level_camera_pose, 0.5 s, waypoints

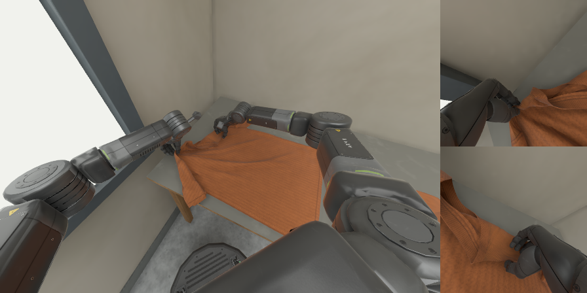R 14 557 583, -1 100 2, -66 -2 75, 30, tips 15 24 124, 21 69 125, 4 69 125, -13 66 122, -27 72 110. L -186 512 426, 9 99 -7, 77 -11 -63, 0, tips 14 -40 125, 22 -52 126, 4 -52 126, -12 -48 122, -28 -49 109. Base. Head -25 46. Camera 575, 1 75 66, 100 -2 0
R504639396499600502434498575030t500500500i500500500m500500500r500500500l500500500 L454628357509599493577489437000t500500500i500500500m500500500r500500500l500500500 B500500500 E500500

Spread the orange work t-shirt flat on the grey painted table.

R503639397499600501434498575015t500507500i500491500m500492500r500489500l500490500 Lt505467484i497519491m501510495 E499500
